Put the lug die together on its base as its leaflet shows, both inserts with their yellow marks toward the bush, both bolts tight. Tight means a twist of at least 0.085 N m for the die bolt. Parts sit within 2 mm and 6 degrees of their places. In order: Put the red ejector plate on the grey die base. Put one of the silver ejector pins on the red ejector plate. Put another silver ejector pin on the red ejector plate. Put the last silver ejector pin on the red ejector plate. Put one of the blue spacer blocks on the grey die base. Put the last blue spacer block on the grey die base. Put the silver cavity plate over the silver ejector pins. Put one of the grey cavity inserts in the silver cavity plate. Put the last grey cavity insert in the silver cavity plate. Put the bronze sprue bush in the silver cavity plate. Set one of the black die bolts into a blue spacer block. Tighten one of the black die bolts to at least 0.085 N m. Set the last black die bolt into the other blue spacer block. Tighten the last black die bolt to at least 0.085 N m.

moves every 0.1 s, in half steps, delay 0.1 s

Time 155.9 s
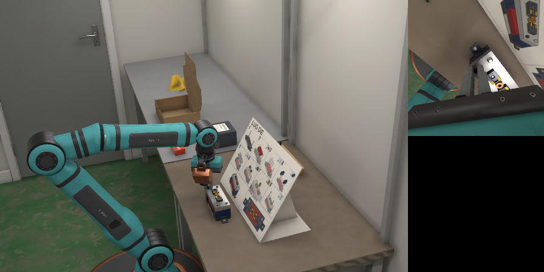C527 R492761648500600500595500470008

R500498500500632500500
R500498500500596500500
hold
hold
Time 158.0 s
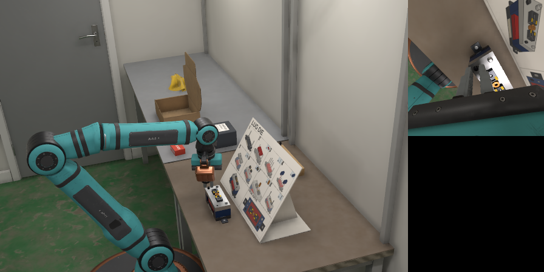C527 R492759648500600500600500502014

R500498500500356500500
R500498500500356500500
R500498500500356500500
R498500501502358499500
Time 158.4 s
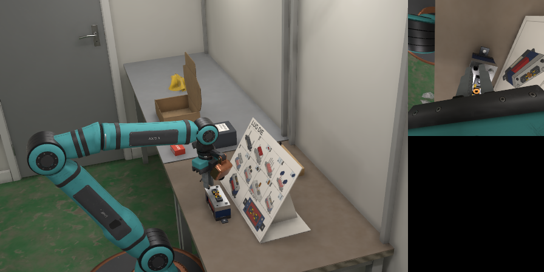C527 R492759648500600500566500575014

R498500501502358499500
R500500500502356499500
R500498500500356500500
R500498500500356500500
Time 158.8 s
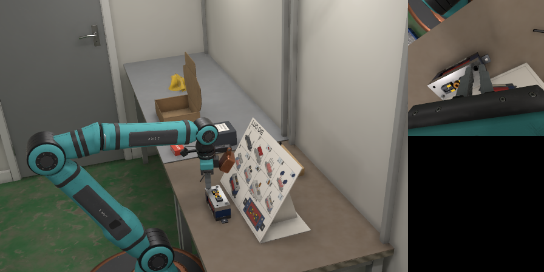C527 R492759648500600500490500599014

R500498500500356500500
R500500500500356500500
R500500500500356500500
R500500500500356500500
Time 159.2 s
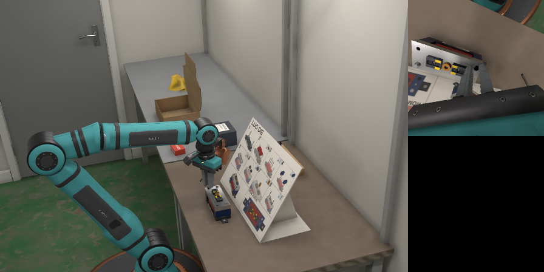C527 R492759648500600500419500559014

R500498500500358500500
R500498502500358500500
R500498502500356500500
R500498502500356502500
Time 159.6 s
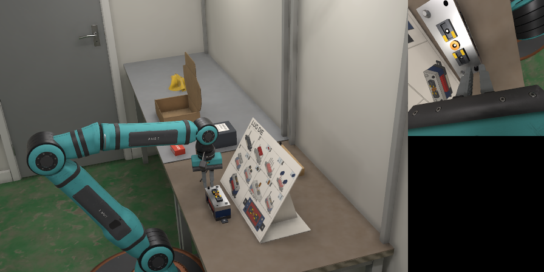C527 R492759648500600500402500481014

R500504500499374502500
R500512500500404500500
R500516500500440500500
R500512500500468500500
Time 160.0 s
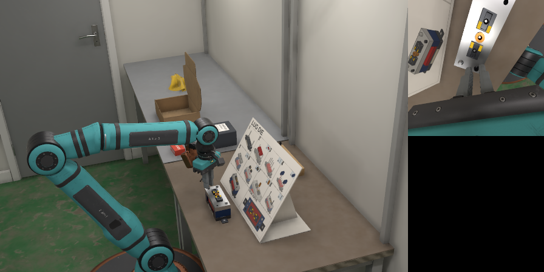C527 R493760648500600500440500420014

hold
hold
hold
R498498501
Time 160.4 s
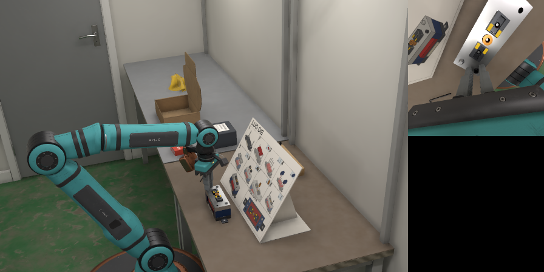C527 R492761648500600500452500412014

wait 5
R498498501500500500486
hold
hold
hold
R500500500
hold
hold
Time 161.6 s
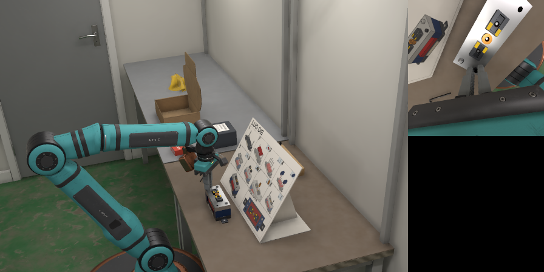C527 R492761648500600500452500412009

hold
R500500500500524500500
R500500500500568500500
R500500500500608500500
R500500500500628500500
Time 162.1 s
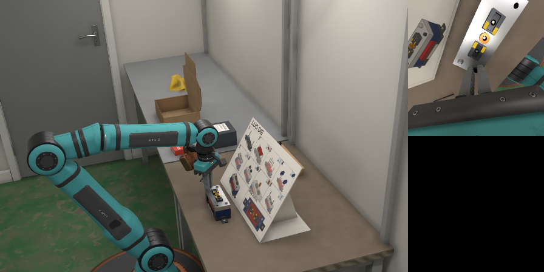C527 R492761648500600500441500419008

R500500500500636500500
R500500500500638500500
R500500500500640500500
R500500500500640500500
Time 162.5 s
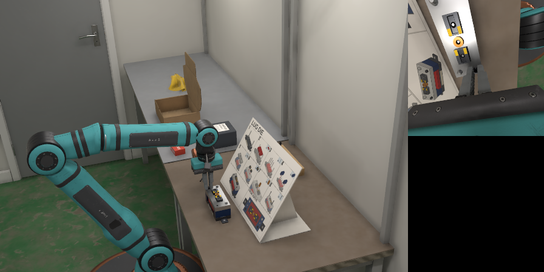C527 R492761648500600500402500482008

R498500500500640500500
R498500500500638500500
R498500501500638500500
R498500501500640500500
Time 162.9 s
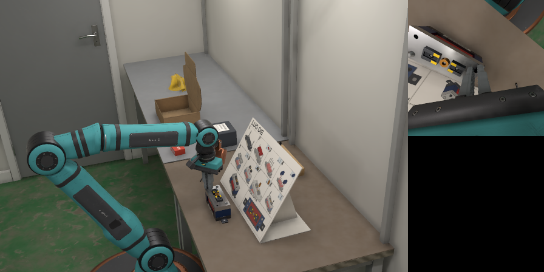C527 R492761648500600500419500559008

R499500499500640500500
R498500499500640500500
R498500499500640500500
R498498500500640500500
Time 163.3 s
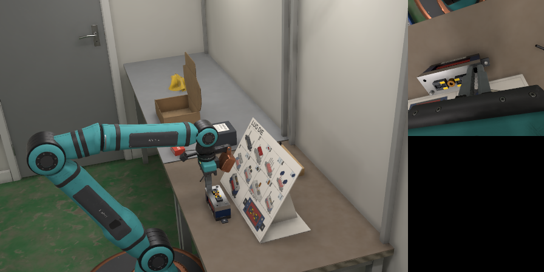C527 R492761648500600500486500599008

R498498500500638500500
R498498501501638502500
R498498501501640502500
R498498501500640500500
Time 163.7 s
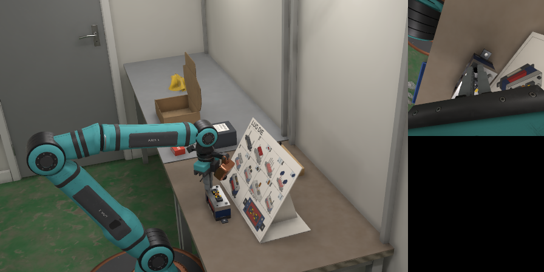C527 R492761648501600500554500584008

R499498502499640502500
R499498502499638502500
R499498502499640502500
R498498502500640500500
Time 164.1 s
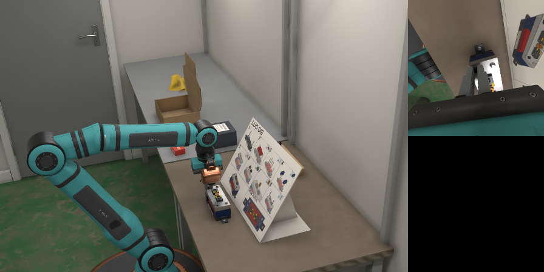C527 R492761648500600500600500510008

R498498502500640500500
R499498503500638500500
R499498503500614500500
R498498501501572502500
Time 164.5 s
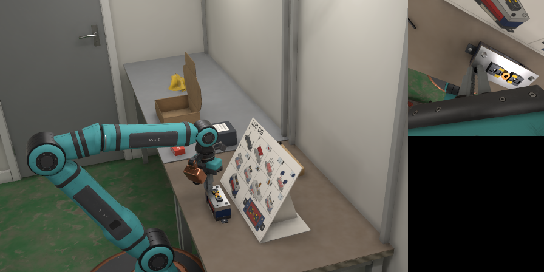C527 R492761648500600499576499435008

R499498502502534501500
hold
hold
hold
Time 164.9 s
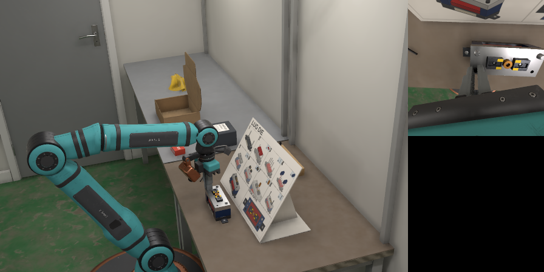C527 R492761648500600500552500414008

R499498502500500500510
R499498502500500500506
hold
hold
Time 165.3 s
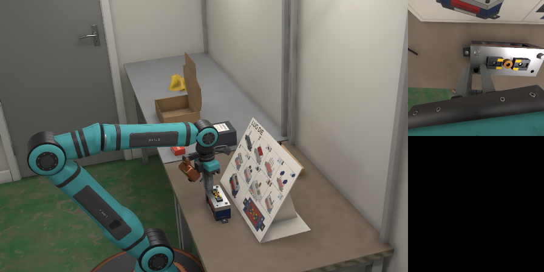C527 R492761648500600500552500414018

R500498500500498500500
R500490500500486500500
R500484500500466500500
R500484500500430500500
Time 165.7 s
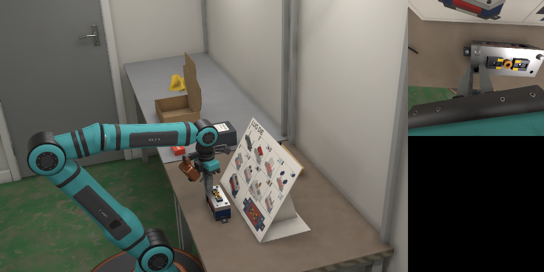C527 R492760648500600500555500417014

R500490500500394500500
R500496500500370500500
R500498500500360500500
R500498500500358500500
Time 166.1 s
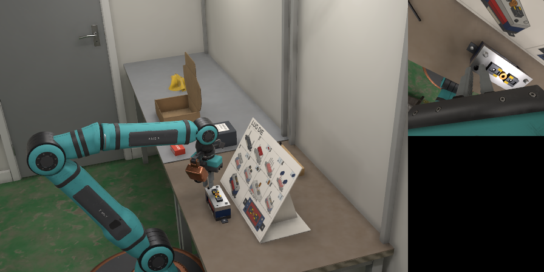C527 R492759648500600500592500461014

R501498502500356500500
R500498502500356500500
R500500502500356500500
R500500500500356500500
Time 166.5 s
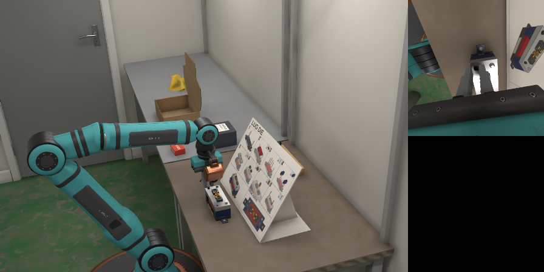C527 R492759648500600500595500532014

R500500500500356500500
R500498500500356500500
R498498501502358499500
R498498501502358499500
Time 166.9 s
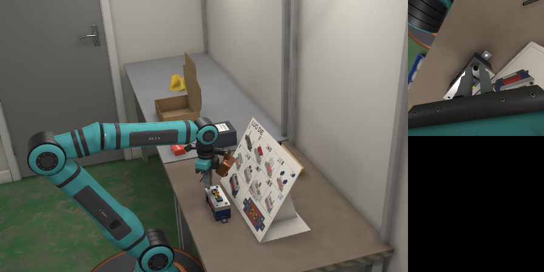C527 R492759648500600500530501595014

R498498500502356500500
R500500500500356500500
R500500500500356500500
R500500500500356500500
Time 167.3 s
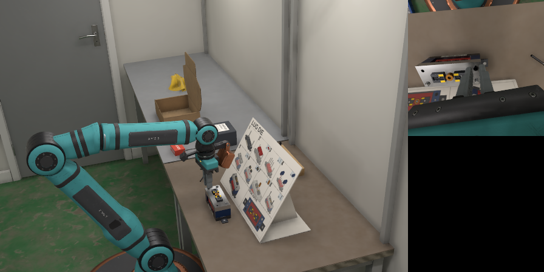C527 R492759648500600500450500587014

R500498500500356500500
R500498500500356500500
R500498500500358500500
R500498500500358500500
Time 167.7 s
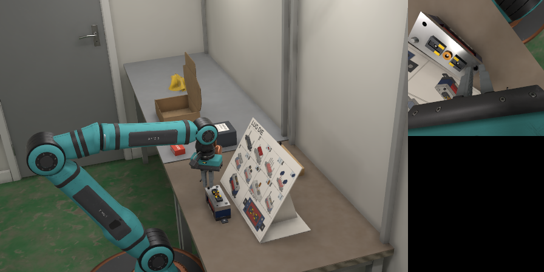C527 R492759648500600500405500532014

R500500500500356500500
R500500500500356500500
R500500500499362502500
R499508502499388502500
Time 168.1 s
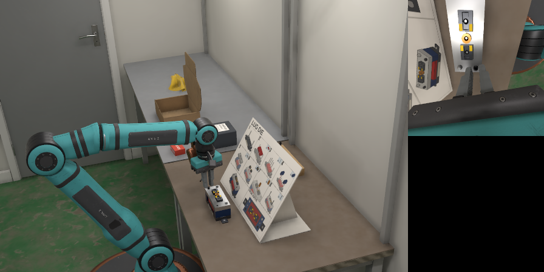C527 R492759648500600500418500443014

R499514502499420502500
R500514500500456500500
R500508500500480500500
hold
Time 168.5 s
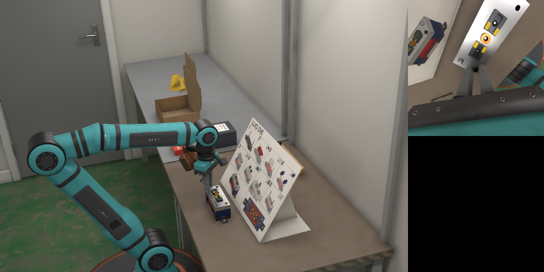C527 R492761648500600500451500413014

hold
hold
R500498500500500500486
hold
hold
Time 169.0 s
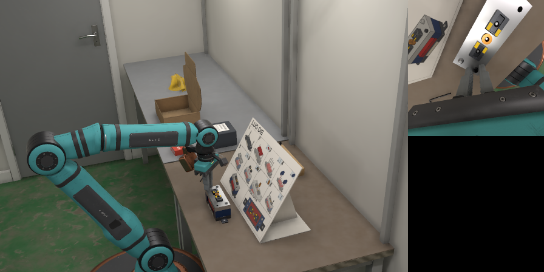C527 R492761648500600500452500412013

hold
R500500500500508500500
R500500500500546500500
R500500500500588500500
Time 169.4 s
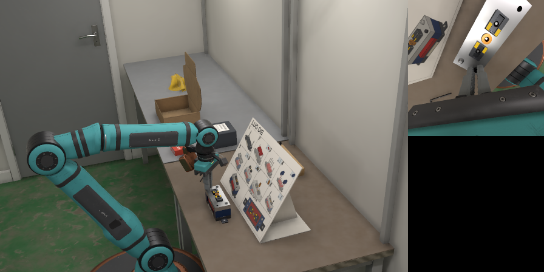C527 R492761648500600500450500414008

R500500500500620500500
R500500500500634500500
R500500500500638500500
R500500500500638500500
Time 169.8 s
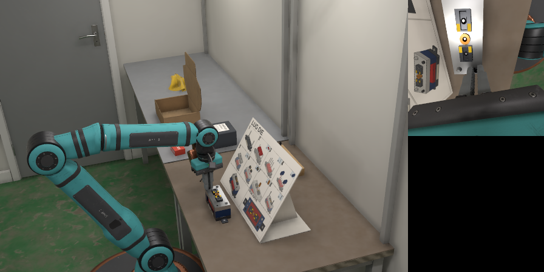C527 R492761648500600500407500463008

R500500500500638500500
R500500500500640500500
R498500500500640500500
R498500501500640500500
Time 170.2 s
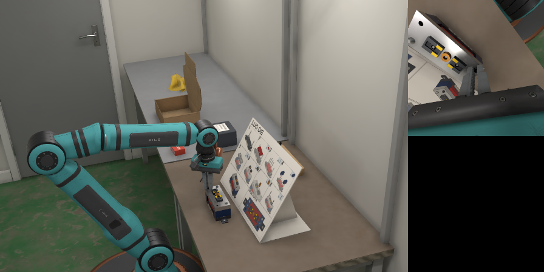C527 R492761648500600500409499541008

R498500501500638500500
R499500501500638500500
R497500500500640500500
R498498499500640500500
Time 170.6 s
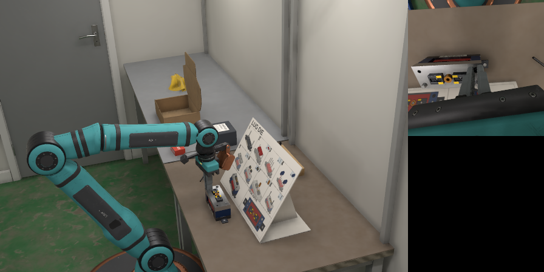C527 R492761648500600501466499594008

R498498500500640500500
R498498500498640502500
R498498500498640502500
R498498501498638501500
